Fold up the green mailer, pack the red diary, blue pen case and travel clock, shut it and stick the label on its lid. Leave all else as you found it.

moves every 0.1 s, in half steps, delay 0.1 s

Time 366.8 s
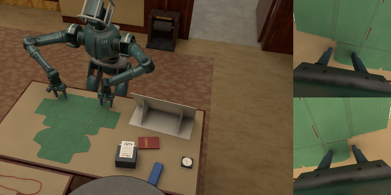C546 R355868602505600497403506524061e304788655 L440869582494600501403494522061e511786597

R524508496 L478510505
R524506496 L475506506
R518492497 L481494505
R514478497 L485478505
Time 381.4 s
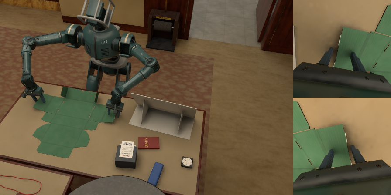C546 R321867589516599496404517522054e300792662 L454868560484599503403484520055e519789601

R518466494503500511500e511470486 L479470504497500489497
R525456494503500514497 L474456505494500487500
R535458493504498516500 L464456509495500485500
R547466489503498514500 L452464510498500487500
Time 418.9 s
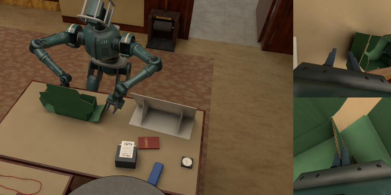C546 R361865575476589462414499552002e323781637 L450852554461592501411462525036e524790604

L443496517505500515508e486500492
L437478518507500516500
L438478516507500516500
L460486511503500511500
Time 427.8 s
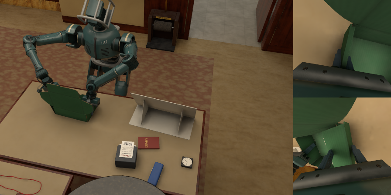C546 R362851578536591478413541527058e306785654 L415865558491594467404500528008e484777593

R503512499510500534500
R500518500510500534494
R497524501509500531500e547476461
R495530501507500527487e541484467
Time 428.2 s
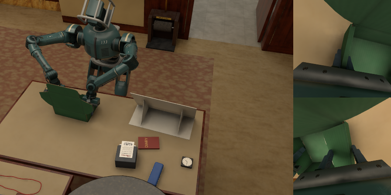C546 R364853578511598486405515528057e316779644 L415865558491594467404500528008e484777593

R495532501504500516500
R497534501500500507493
R492536498491500506500
R493534493480498509492
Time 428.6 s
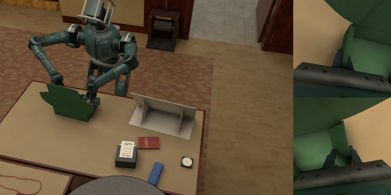C546 R362859578496599489404500530040e322777639 L416865558491594467404500528008e484777593

R489526491477498511500e493508503
R490522489478498510490e488516504
R484516488481500507490e487514506
R483510490488500504487 L497502501500500500510
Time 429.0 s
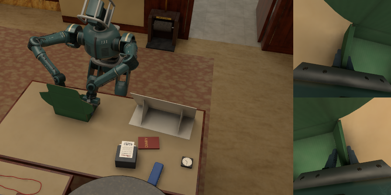C546 R360863576489596473404497529028e320779640 L416865558491594467404500528008e484777593

R480506495495500504500 L500502496499502497506
R478504498498500503505 L504502490499502495513
R475504503500502504504 L513504489
R473502507e483510513 L521504492e517510499
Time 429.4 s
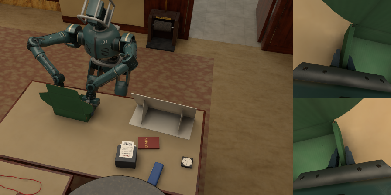C546 R357864575489594468404498528024e318780642 L415865557492594467404502528017e483777593

R478504505e483516513 L520504494499500497500e523516497
R481504505e485516509 L520504491e517514499
R485510502 L517510492e508512498
R487516502 L513516494498498496500
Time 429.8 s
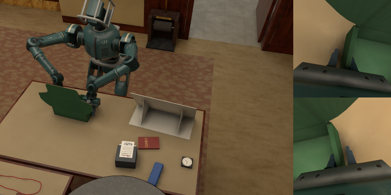C546 R355864575488594468404498529023e315782643 L416865557492594467404502529024e486780592

R490522501 L510524495
R493526500 L509530496
R493526500
L510526495
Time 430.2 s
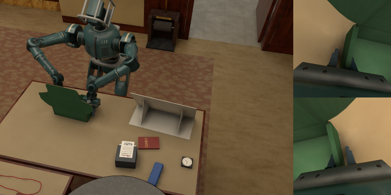C546 R355865575488594467404498529022e315783643 L416865557491594467404501529023e486781592

L510526495
R493522500501500503500
hold
R493524500 L510526495
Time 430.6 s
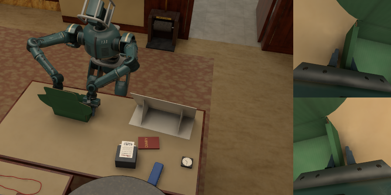C546 R355865575488594468404498529022e315783643 L416866557491594467404501529023e486781592

R491528499 L508532495
R491534499 L508538495
R493534500 L505538496
R494534499 L505536496
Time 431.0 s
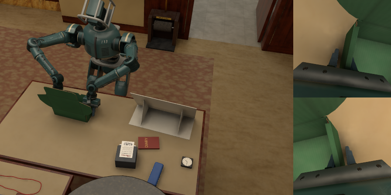C546 R355865575488594468404498529022e315784643 L416866557491594467404501529023e485781592

hold
R497532498 L502536497
hold
hold
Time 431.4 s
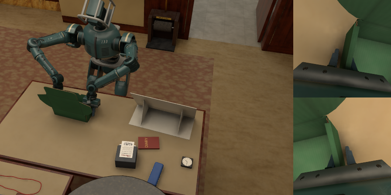C546 R355866575488594469404498529021e315784642 L416866557491594468404501529022e485782592

R497532498 L500534496
R498532496
L499534497
hold
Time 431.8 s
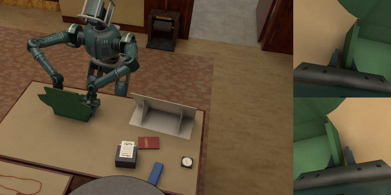C546 R355866575489594469404498529021e315784643 L416866557491594468404501529022e485782592

hold
R498532496 L498534496
hold
R499530497500502504503 L498532496496498495503
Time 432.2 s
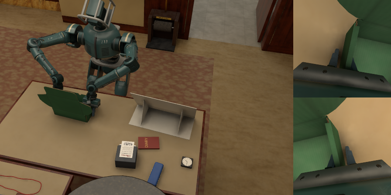C546 R355866575489594469404498529021e315784643 L416866557491594468404501529022e485782592

R503520495498502503500 L497522498497498498500
R506506494497502501504 L495508497496498500504
R509496494496502500500 L492498498496498500500
R506490494 L494490499496498500500
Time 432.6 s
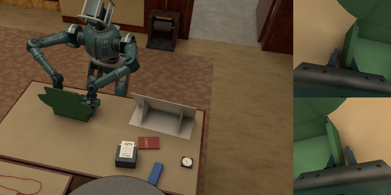C546 R356865575490594469404500528025e315784643 L416866557490595469404500529026e486782592

R502490497497500501500 L497492498
hold
L501500498498498499500
hold
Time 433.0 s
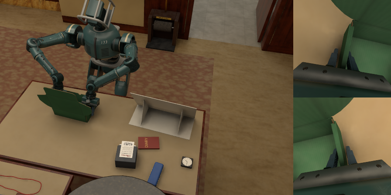C546 R357863575491594467404501528026e315783643 L415864557490594467404500529027e486781592

hold
hold
hold
R497502501
hold
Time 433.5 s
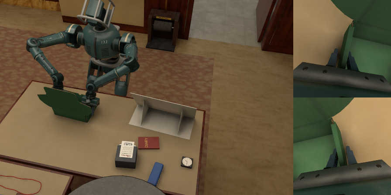C546 R357863575491594467404500529026e315783643 L415864557490594467404500528027e485780592

hold
hold
R494504499501502505496 L506502494499500497495
R486506496502502508500 L511504490499500495500
R483506497501500505500e504494498 L514504492499500495500
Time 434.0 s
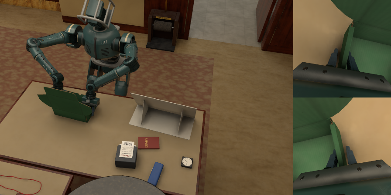C546 R356864575489594467404499529022e315783643 L415864557491594467404501528023e485780592

R485506502 L515504495
R486504503
R486504503 L513504494
R489510503 L510510495
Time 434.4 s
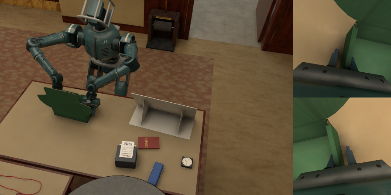C546 R354864574488594467404498528024e315783643 L416865556492594467404502529024e486780592

R490518501 L509516496
R492524502 L507524497
R495530501 L505530499
R495532501 L504532498
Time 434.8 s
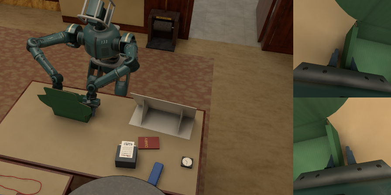C546 R355865574489594467404498528023e315783643 L416865556492594466404502529023e486781592

R496534502 L504534498
R496534500
L504532498
hold
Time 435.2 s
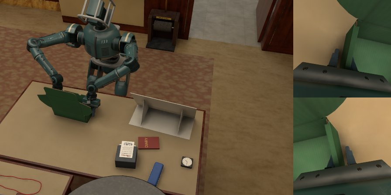C546 R355865574489594468404499528022e315784643 L416866556491594467404501529022e486782592

hold
hold
hold
hold
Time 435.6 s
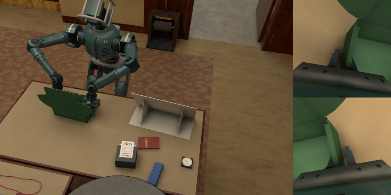C546 R355865574489594468404499528022e315784643 L416866556491594468404501529022e485782592

hold
hold
hold
hold
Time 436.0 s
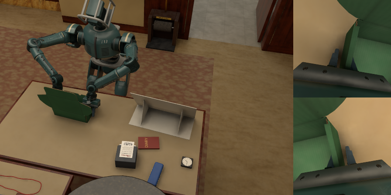C546 R355866574489594468404499528022e315784643 L416866556492594468404501529022e485782592

hold
hold
hold
hold
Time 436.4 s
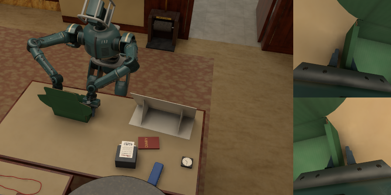C546 R355866574489594468404499528022e315784642 L416866556492594468404501529022e485782592

hold
hold
hold
hold
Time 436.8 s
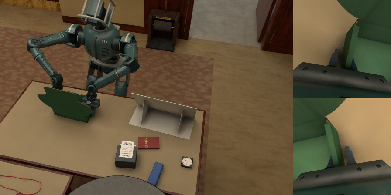C546 R355866574489594468404499528022e315784642 L416866556492594468404501529022e485782592

hold
hold
hold
R497530498 L502530497
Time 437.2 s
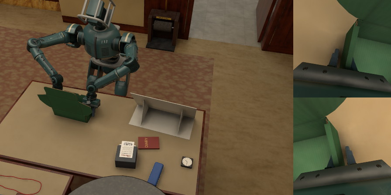C546 R355866574489594468404499528022e315784642 L416866556492594468404501529022e485782592

R497532498 L502532497
R498532496
hold
hold
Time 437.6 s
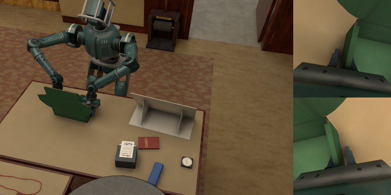C546 R355866574489594468404499528022e315784642 L416866556492594468404501529022e485782591

hold
R498532496 L500532496
hold
hold
